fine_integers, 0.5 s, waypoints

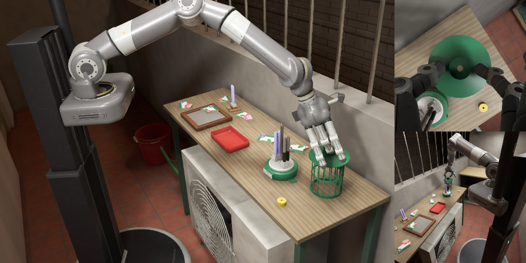R 844 -123 193, 42 -7 -91, -16 -99 0, 47, tips 0 -37 175, 30 104 172, 0 33 178, -30 104 172. Base. Camera 517 -1191 883, -8 86 -50, 99 4 -10
84365,-12323,19332,30253,-2404,6697,4660,0,-3656,17550,3034,10394,17207,0,3334,17760,-3034,10397,17211,0,0,0

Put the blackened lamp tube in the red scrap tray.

79204,-8532,24332,31707,-8642,2257,4719,0,-3602,17549,3034,12368,15723,0,3398,17786,-3034,12132,16001,-20,1,-1
